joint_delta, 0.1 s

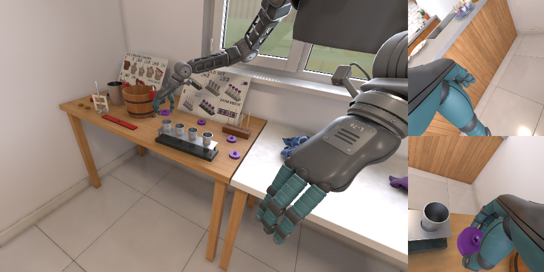R joints -18 42 6 94 44 -42 -3, 441 -484 126, 0 0 -100, 100 0 0, 47, tips 15 14 125, 24 76 126, 6 76 125, -10 41 60. L joints 2 38 -5 126 27 -84 25, 480 297 337, 0 0 -100, -100 0 0, 96, tips 15 12 123, 21 -106 124, 4 -106 125, -13 -107 122. Torso joints 546. Base. Camera 694 393 562, -41 -73 -54, -89 46 6

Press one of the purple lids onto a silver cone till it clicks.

R511426501584336420646485t501508499i499494499m500496499r500501498 B500500500
